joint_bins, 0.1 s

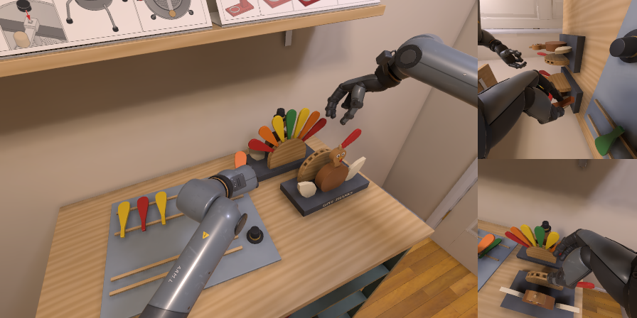R joints 47 75 -30 90 93 -66 32, 654 -333 251, -10 46 -88, 99 -1 -11, 37, tips 17 20 123, 26 73 125, 6 74 124, -13 41 66. L joints 29 26 -39 106 35 -43 -54, 639 -22 126, 79 -11 -60, 6 99 -10, 0, tips 15 -35 123, 25 -58 125, 6 -44 63, -13 -42 57. Torso joints 711. Camera 195 109 592, 73 -22 -64, -33 -94 -5

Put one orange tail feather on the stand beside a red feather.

133 124 124 134 123 122 145 98 128 128 128 128 128 128 128 128 128 128 128 128 124 133 126 135 126 135 121 1 128 128 128 128 128 128 128 128 128 128 128 128 128
